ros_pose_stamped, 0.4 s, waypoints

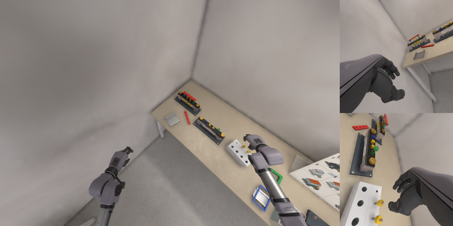R 405 -538 179, 4 -30 -95, 99 11 0, 34, tips 15 22 124, 23 71 126, 5 71 126, -11 40 66, -27 38 59. L 324 255 208, 33 -9 -94, -91 24 -34, 38, tips 15 -20 125, 23 -73 125, 5 -73 125, -11 -40 66, -27 -37 59. Base. Head 0 62. Camera 224 0 968, 47 0 -88, 0 -100 0
right_pose: {position: {x: 0.4054, y: -0.5385, z: 0.1791}, orientation: {x: 0.660, y: 0.735, z: -0.102, w: 0.116}}
right_gripper: {position: 0.0339}
right_thumb: {thumb_x: 0.0149, thumb_y: 0.0224, thumb_z: 0.1243}
right_index: {index_x: 0.0227, index_y: 0.0714, index_z: 0.1257}
right_middle: {middle_x: 0.0050, middle_y: 0.0712, middle_z: 0.1255}
right_ring: {ring_x: -0.0113, ring_y: 0.0404, ring_z: 0.0659}
right_little: {little_x: -0.0271, little_y: 0.0379, little_z: 0.0591}
left_pose: {position: {x: 0.3236, y: 0.2554, z: 0.2081}, orientation: {x: -0.599, y: 0.782, z: -0.138, w: 0.106}}
left_gripper: {position: 0.0375}
left_thumb: {thumb_x: 0.0148, thumb_y: -0.0204, thumb_z: 0.1245}
left_index: {index_x: 0.0228, index_y: -0.0732, index_z: 0.1252}
left_middle: {middle_x: 0.0050, middle_y: -0.0726, middle_z: 0.1251}
left_ring: {ring_x: -0.0113, ring_y: -0.0399, ring_z: 0.0659}
left_little: {little_x: -0.0270, little_y: -0.0372, little_z: 0.0592}
base: {forward: 0.0000, left: 0.0000, turn_left: 0.000}
head: {pan: -0.001, tilt: 1.081}

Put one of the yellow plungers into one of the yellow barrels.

right_pose: {position: {x: 0.3979, y: -0.5478, z: 0.1539}, orientation: {x: 0.671, y: 0.724, z: -0.106, w: 0.116}}
right_gripper: {position: 0.0335}
right_thumb: {thumb_x: 0.0150, thumb_y: 0.0226, thumb_z: 0.1243}
right_index: {index_x: 0.0225, index_y: 0.0715, index_z: 0.1256}
right_ring: {ring_x: -0.0115, ring_y: 0.0406, ring_z: 0.0658}
right_little: {little_x: -0.0274, little_y: 0.0380, little_z: 0.0586}
left_pose: {position: {x: 0.3237, y: 0.2552, z: 0.2081}, orientation: {x: -0.599, y: 0.782, z: -0.138, w: 0.106}}
left_gripper: {position: 0.0378}
left_thumb: {thumb_x: 0.0151, thumb_y: -0.0206, thumb_z: 0.1245}
left_index: {index_x: 0.0225, index_y: -0.0732, index_z: 0.1252}
left_middle: {middle_x: 0.0050, middle_y: -0.0733, middle_z: 0.1249}
left_ring: {ring_x: -0.0115, ring_y: -0.0399, ring_z: 0.0660}
left_little: {little_x: -0.0272, little_y: -0.0371, little_z: 0.0592}
base: {forward: 0.0000, left: 0.0001, turn_left: 0.000}
